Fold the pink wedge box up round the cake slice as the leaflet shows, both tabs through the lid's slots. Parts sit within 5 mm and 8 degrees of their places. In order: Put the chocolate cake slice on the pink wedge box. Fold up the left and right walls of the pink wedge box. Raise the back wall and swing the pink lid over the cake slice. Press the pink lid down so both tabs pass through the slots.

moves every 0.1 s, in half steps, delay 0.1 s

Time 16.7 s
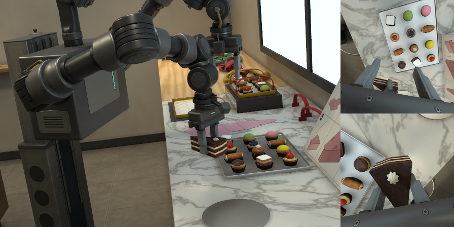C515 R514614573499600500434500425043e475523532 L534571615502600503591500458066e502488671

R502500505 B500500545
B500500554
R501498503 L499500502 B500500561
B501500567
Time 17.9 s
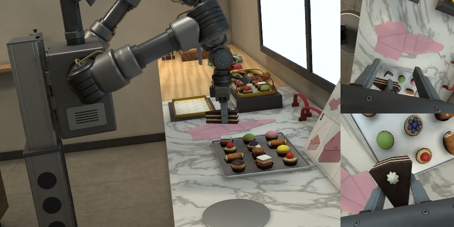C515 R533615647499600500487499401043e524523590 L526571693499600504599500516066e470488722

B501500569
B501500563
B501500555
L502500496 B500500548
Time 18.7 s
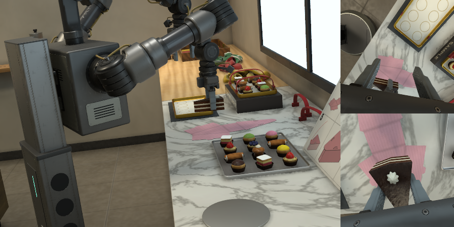C515 R524614689500600499519499402043e534523632 L503571730498600503588500547066e440488739

L502500496
hold
hold
hold
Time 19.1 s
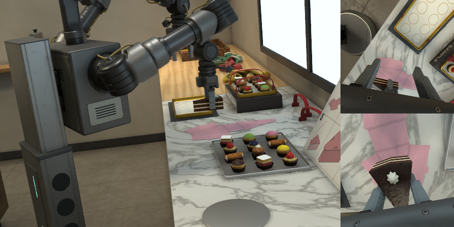C515 R524614690499600499520500402043e534523633 L502571731498600503588500548066e439489739

hold
R500504500 L500508500 B500500500
R500510500 L498520499
R500520500 L498542499
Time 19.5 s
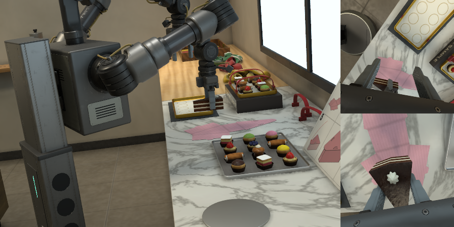C515 R524615690499600499520500402043e534523633 L502572731498600503588500548066e440489739

R499530502 L499562502
R499540502 L499580502
R499544502 L496588503
R500546500500498500500 L497592501500498500500e526546528
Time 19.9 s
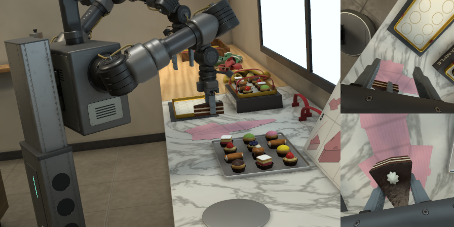C515 R524620690499600499520500402043e535527635 L502583731498600503588500548066e443494744

R500546500 L497592501e526548523
R499542502 L497586501e526546519
R499536502 L497574501e523542517
R499526502 L499552502e515530510
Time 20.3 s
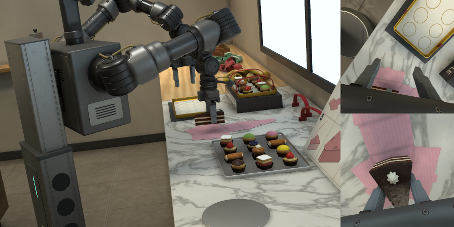C515 R524629690499600499521499402043e536534637 L502601731498600503587500549066e448504749

R500516500 L498532499
R500506500 L498514499
hold
hold
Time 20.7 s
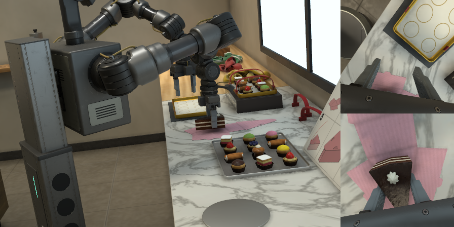C515 R524633691499600499521499402043e536537637 L502608731498600503587500549066e451508750

hold
R499508497501498498500
R498516495
R498518495
R500512500500500500523
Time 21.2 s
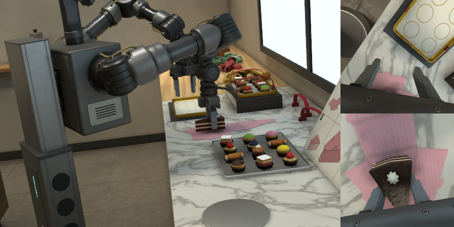C515 R524635690500600500522500402043e537538637 L501609731498600503587500548066e451508750

R499506502
hold
hold
hold
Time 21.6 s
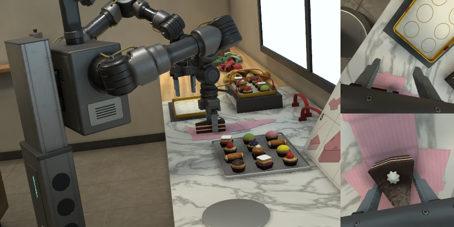C515 R524637690500600500522500402060e537539638 L502608731498600503587500548066e451508750

hold
hold
R500500500
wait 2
R500482500 L502504496
R501462498500502500500 L505510491
R500434491500512500500 L509520484
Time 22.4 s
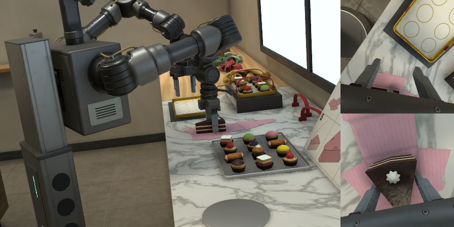C515 R524636690500600500522500402066e537538637 L502609731498600503587500549066e451509750

R499424481500526500500 L510526481501498498500
R497442467500546500500e505458462 L512530477
R498476458499562497500 L513530475
R498496453499572497500 L513532475500498500500
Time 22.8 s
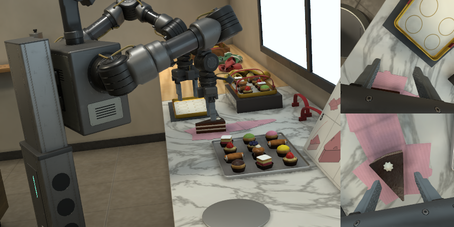C515 R524623687500600500505500400066e537530632 L504613728499600504587499549066e454512748

R499500452501574498500 L513532475
R499500452500574500500e508488464 L512532477501498498500
R497500451498574499500e505478466 L513530475
R497498451498572499500 L511530476
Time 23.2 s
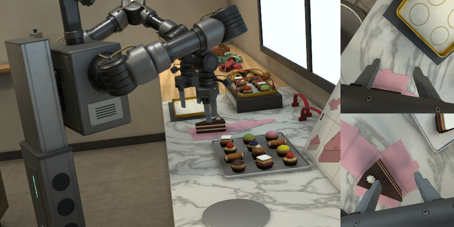C515 R523623677502600500457500410066e540530624 L506620723499600504586499550066e459517745

R496500452499572497500 L512530477499498497500
R498502453499574497500 L512532477
R499506456499574497500 L513532475
R497514467500574500500 L511534479500498500500
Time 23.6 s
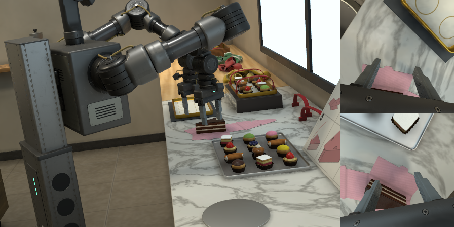C515 R523623668503600498419501441066e541529617 L509626718500600504586498551066e462522742

R498524478501572498500e507518490 L510534481e518540492
R499534488498570499500e505520503 L507536488
R500542496498564499500 L503536495
R500550500498546499500 L500532500
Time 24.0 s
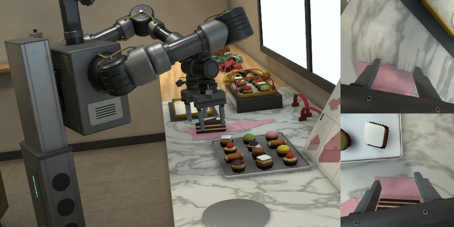C515 R523627663503600497401502487066e543532615 L511633714500600504585498552066e466529740

R499554502501528498500 L500524500
R498544499 L501516498
R498528499 L500510500
R500512500500500500500
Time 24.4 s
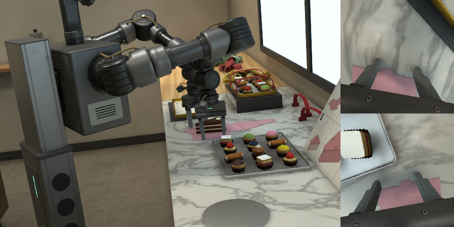C515 R523636663502600496400503509066e544540617 L511638715500600504586498552066e467533740

hold
hold
R501502507500502500500 L501502494
R501502514 L504502488502498501500e506512494
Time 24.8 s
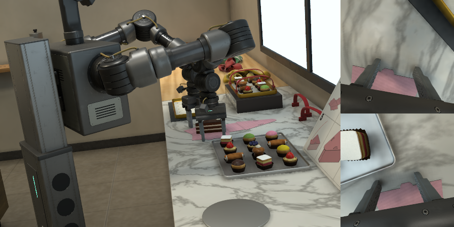C515 R523638663502600496400502510066e544541617 L511638714500600504585498552065e467534740

R502502517502502501500 L505502487e505518498
R501502510501502503500 L504502493500498500500
R502500505 L502502496499498502500
R500498504502502505500 L502500496495498504500
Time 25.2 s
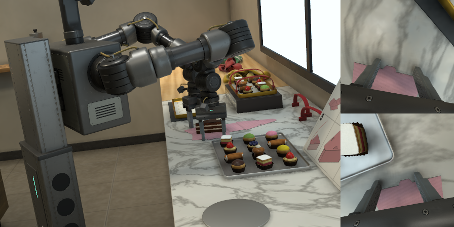C515 R523638665501600496401501511066e544542618 L511638713499600504585498552066e468536739

R500498504501498510500 L503498495493502508500
R501496507502496513500 L503496495493506510500
R501496507504494509500 L503496495493506508500
R501498507508492507500 L503498495492506502500
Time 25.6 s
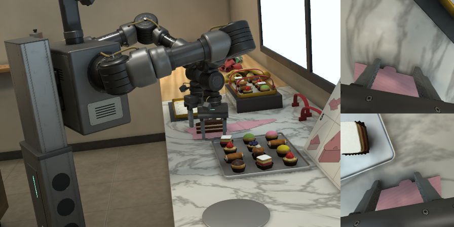C515 R523638665495600496401495509066e544542616 L512638713494600501586505550065e469537738

R500498504511490501500 L502498496488510496500
R498496504514488499500 L501498498487512491500
R497494505516492495500 L502494496488508489500
R498490508515498492500 L501490494490502485500
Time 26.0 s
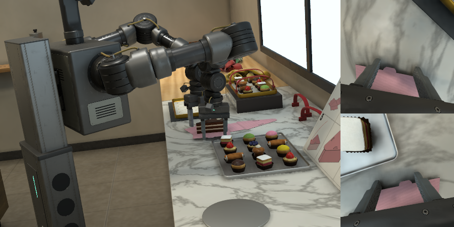C515 R523638665494600501400494503066e545542612 L512638713495600496589506546066e467537742

R497484510514504491500 L504484488490496485500
R498480512513504493500 L505480487491494488500
R499478515509504496500 L506478485
R499476515505502498500 L506476485497498496500
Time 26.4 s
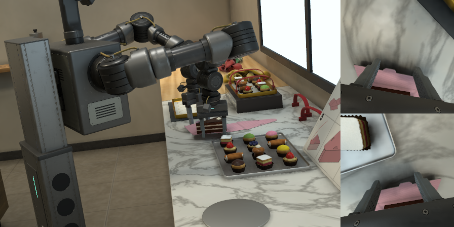C515 R523635666499600510400499505066e546542608 L513635712504599490588501547066e464536749

R498474520 L508474481
R499472522501500498500 L510474478
R500474525 L511476476
R501478528 L513478475500500500500
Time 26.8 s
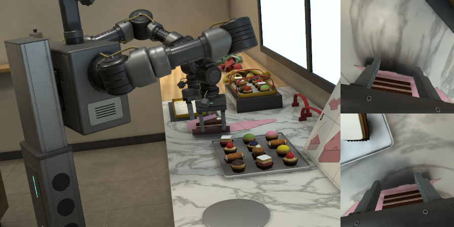C515 R523630670501599512400500506066e545539609 L514630709506599490588500548066e464533748

R502482530 L514482474
R502486530e492482523 L514486474
R503488529502500501500e495490518 L514490474498500499500
R501492528504500500500e496494512 L513492475495500497500
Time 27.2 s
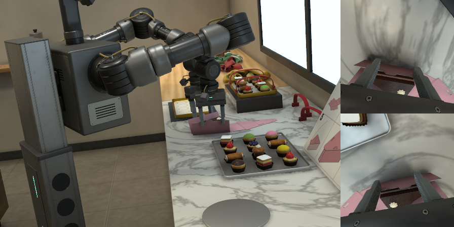C515 R524626675501599512400500506066e544536614 L517627704506599490587500549066e465531743

R501496523510500499500 L511496479491500495500
R501500519512500499500 L510498482489500494500
R501498512509500500500
L502500496496500498500
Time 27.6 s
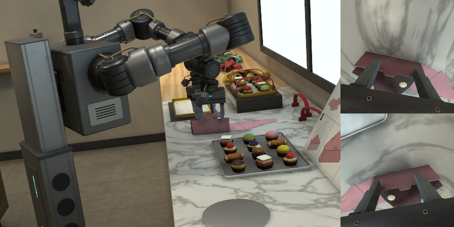C515 R524626680501598518400500506066e543535615 L519626700509598485587500549066e466532743

R500500500
hold
L500500500
R499502493 L497502505
R499504481 L492504519
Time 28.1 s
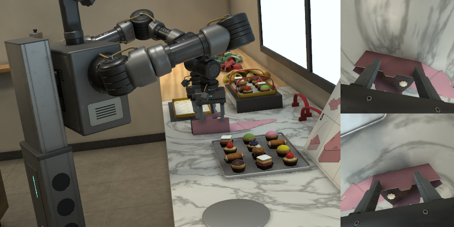C515 R524626680501598519400500506066e544536614 L519626700509598484587500549066e465533744

R499496463 L485494537503502499540e485484524
R500480445496498500500 L479472552508506502540
R513472455490486497506 L486462547513518500540
R535476485487466495500 L503474524520540497532
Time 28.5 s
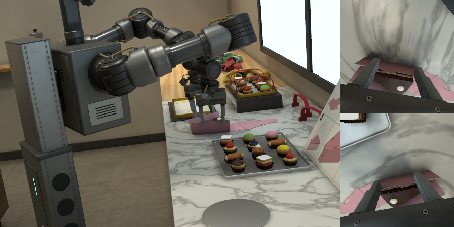C515 R524625674501598518400500506066e544535608 L517624706509599486588499547078e463530747

R556488514486450492500 L519488506523556492500
R566498529489442492500 L529496497524562490500
R566504533490440490500 L529496497525564488500
R564502532490438490500e487488550 L525496495525564488500
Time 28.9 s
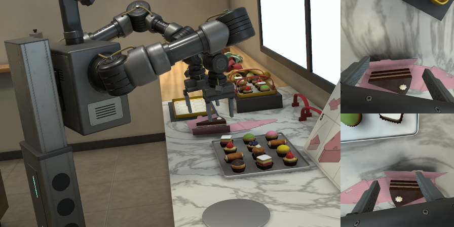C515 R533622674501600510403504477072e543532611 L519620709510599497598491515106e464523740

R563502534490438490500e485486553 L526494494524564490500e509490462
R566502533490438490500e482488554 L528494495524564490500e510500473
R567504536491440491500e482492554 L533496493524564490500e510508482
R568502534491440491500 L535498489522564489500e509514487
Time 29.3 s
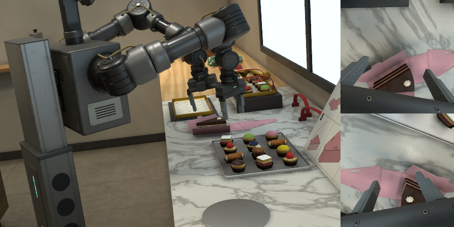C515 R546622680505600504421506439072e541530621 L524619708518598507594485470110e466521733

R566502533490440490500 L541500483522564489500e510514481
R566502533491438488500 L546502477525564488500e514522478
R565502535491438488500e483516552 L552504471525564488500e516528475
R567502536491438491500e487530550 L557506467522564489500e516528475
